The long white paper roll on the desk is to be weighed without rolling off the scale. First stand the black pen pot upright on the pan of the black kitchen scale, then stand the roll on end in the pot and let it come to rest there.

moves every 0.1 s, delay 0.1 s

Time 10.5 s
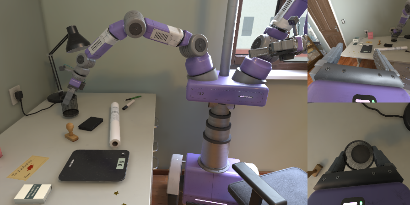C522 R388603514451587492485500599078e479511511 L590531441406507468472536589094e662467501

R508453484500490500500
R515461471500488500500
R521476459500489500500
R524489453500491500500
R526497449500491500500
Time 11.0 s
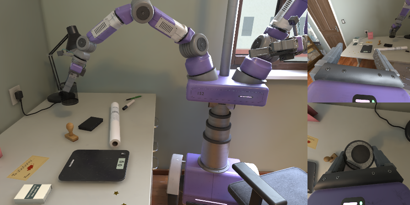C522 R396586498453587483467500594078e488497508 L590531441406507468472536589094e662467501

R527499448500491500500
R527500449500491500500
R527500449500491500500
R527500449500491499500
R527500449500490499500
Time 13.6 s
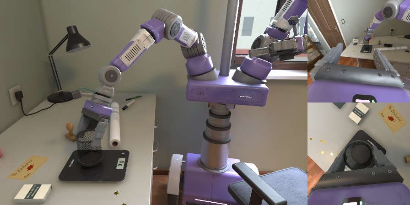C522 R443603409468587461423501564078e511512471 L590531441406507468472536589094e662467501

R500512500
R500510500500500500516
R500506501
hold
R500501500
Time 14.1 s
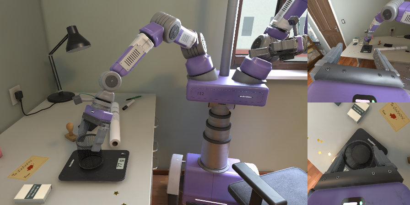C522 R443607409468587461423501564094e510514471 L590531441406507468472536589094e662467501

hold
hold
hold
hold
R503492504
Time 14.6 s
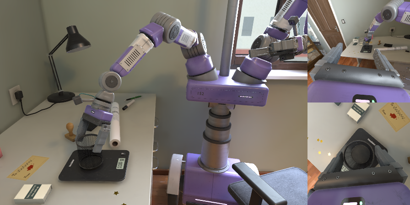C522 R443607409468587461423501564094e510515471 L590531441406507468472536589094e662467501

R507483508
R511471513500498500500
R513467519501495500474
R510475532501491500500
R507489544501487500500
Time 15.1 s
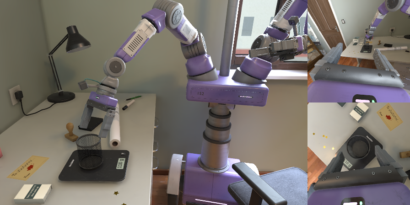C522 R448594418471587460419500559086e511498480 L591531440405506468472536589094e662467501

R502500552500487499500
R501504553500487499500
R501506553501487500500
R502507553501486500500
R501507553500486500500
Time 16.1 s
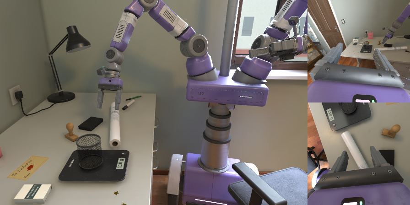C522 R450599474493587452401499513068e489488529 L590531441405507468472536589094e662467501

R501510554501488499500
R501514552501487500500
R501519543500486500500
R502523532500486500500
R502522516501490500500
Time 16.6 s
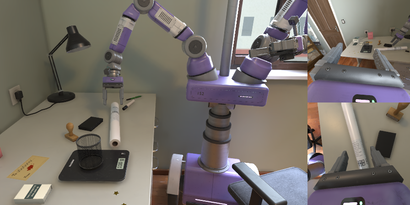C522 R451608498505587452401500489068e485493540 L590531441405507468472536589094e662467501

R502518504501494500500
R501510499
R500504499
hold
hold
R500508495
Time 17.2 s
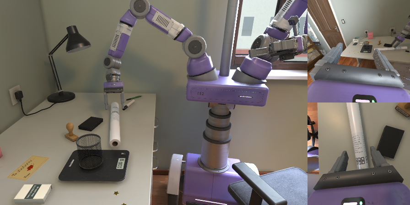C522 R451613499508588453401500484068e482496540 L590531441406507468472536589094e662467501

R501518490
R502525485
R502527484500500500471
R502523487
R502517491
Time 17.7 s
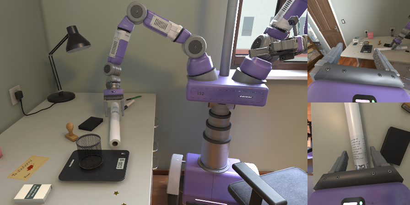C522 R452623493508588453401500484068e477506537 L590531441406507468472536589094e662467501

R500509496
hold
R500500500
hold
hold
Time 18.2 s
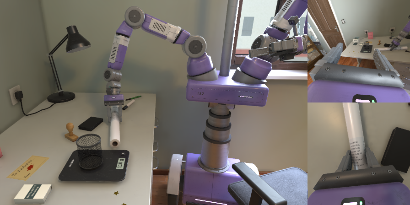C522 R452627491508588453401500484041e476508537 L590531441406507468472536589094e662467501

hold
R500490500
R499479500500499500497
R498464500502497503500
R497455500504495506500
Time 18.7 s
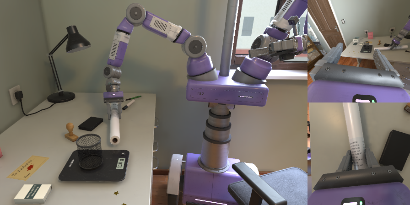C522 R452619491507588454402499482040e479501535 L590531441406507468472536589094e662467501

R495453500507492509500
R494456500508490512500
R494457500509489513500
R494459500509489513500
R494462498509488513500
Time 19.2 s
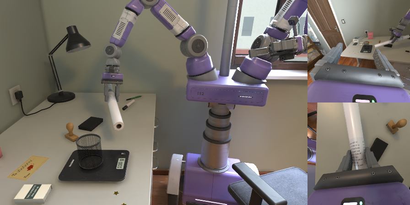C522 R449595491494594468409482464040e495481530 L590531441406507468472536589094e662467501

R495467496509488513500
R495469493509489513500
R495470490509489513500
R495471486509489513500
R496472483509489513500
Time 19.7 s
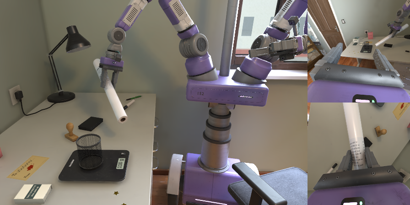C522 R446578487477595481425470442040e507473529 L590531441406507468472536589094e662467501

R496474479509489513500
R496474476509488513500
R496475472510488513500
R497475468509489513500
R498477465509489513500e501502487
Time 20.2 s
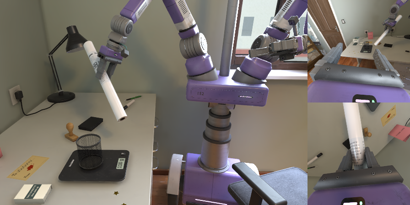C522 R445565473458590490447467422040e512470525 L590531441406507468472536589094e662467501

R497478462509489513500
R497479458509489513500
R499480453509488513500
R499481453509488513500
R499482453508489513500
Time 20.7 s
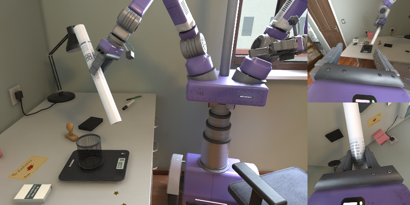C522 R443554451439579494472472408040e512474512 L590531441406507468472536589094e662467501

R499482451508490512500
R500483448508490512500
R500483447508490512500
R500484449508489512500
R500487455508488513500
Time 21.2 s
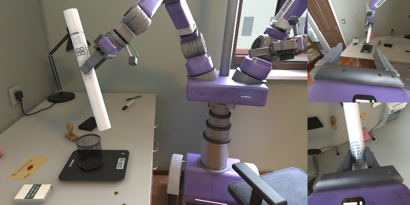C522 R443545424424565492495483402040e515482494 L590531441406507468472536589094e662467501

R500490463508488513500
R499493472508489513500
R499497480508490512500
R499502489506493509500
R500505494503495505500
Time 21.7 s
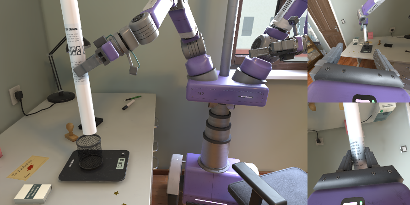C522 R443543410414549485516499401040e518488484 L590531441406507468472536589094e662467501

hold
R500501500
hold
hold
R500510501
R500521501
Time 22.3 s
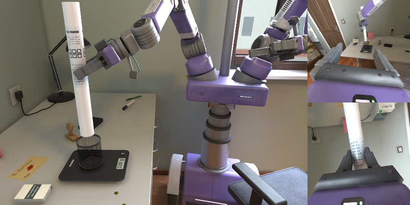C522 R443544409414548484518499402040e518488483 L590531441406507468472536589094e662467501

R500534501
R500542501
R500545501e496519486
R500541500
R500532500
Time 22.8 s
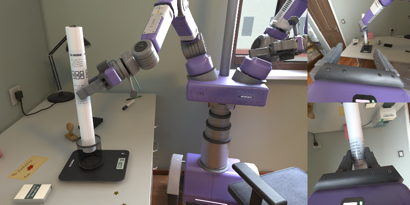C522 R442564410414548484518499402040e517497477 L590531441406507468472536589094e662467501

R501522501
R501515500
R501511500
R500506500
hold
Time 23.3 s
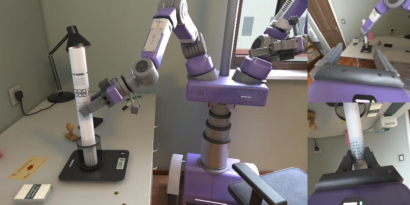C522 R443574410414548484518499402040e517501474 L590531441406507468472536589094e662467501

hold
hold
R500503500501500500526
hold
hold
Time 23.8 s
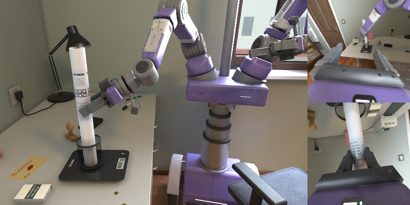C522 R443574410413547484518500402040e517501474 L591531441406507468472536589094e662467501

hold
hold
R500501500500500500500
hold
hold
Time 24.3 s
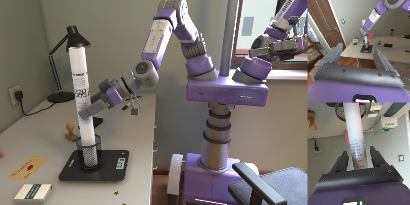C522 R443574410414548484518500402066e517501474 L590531441405507468472536589094e662467501

R504498501500500500528
R512493502
R523486504
R534480506
R541478508
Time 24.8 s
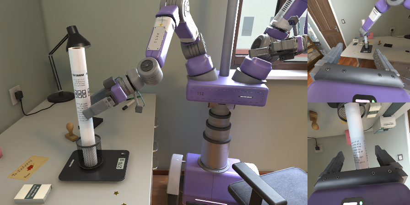C522 R449570411414548484518500402094e521495476 L590531441406507468472536589094e662467501

R543477508
R536480507
R526485505
R515492503
R506496501
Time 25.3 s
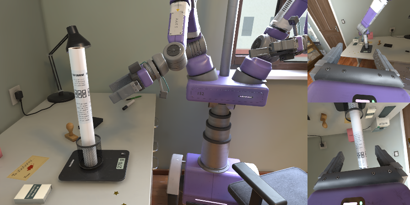C522 R468560414414548484518500402094e528485482 L590531441405507468472536589094e662467501

hold
hold
hold
hold
hold
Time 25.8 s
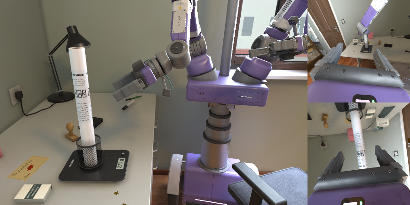C522 R468560415414548484518500402094e528485482 L590531441406507468472536589094e662467501

hold
hold
hold
hold
hold
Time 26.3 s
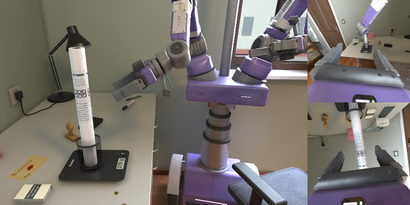C522 R468560415414548484518500402094e528485482 L590531441406507468472536589094e662467501

hold
hold
hold
hold
hold
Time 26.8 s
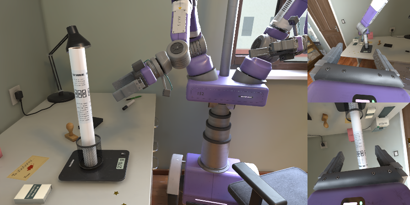C522 R468560415414548484518500402094e528485482 L590531441406507468472536589094e662467501

done
